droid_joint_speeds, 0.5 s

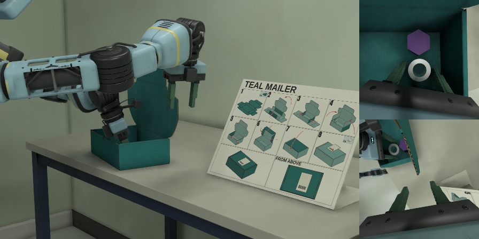R joints 126 27 -76 59 95 -102 -57, 645 -215 982, -3 17 -98, 100 1 -3, 56. L joints 106 7 -84 90 54 -87 69, 544 -55 808, 36 -8 -93, -21 -98 0, 66. Torso joints 344. Base. Camera -61 -1662 1235, 43 89 -18, 90 -44 -1

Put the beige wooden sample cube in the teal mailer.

[0.00, 0.00, 0.00, 0.00, 0.00, 0.00, 0.00, 0.49, 0.25, 0.02, 0.19, 0.24, 0.14, -0.38, 0.28, 0.40, 0.000, 0.000, 0.000, 0.000]
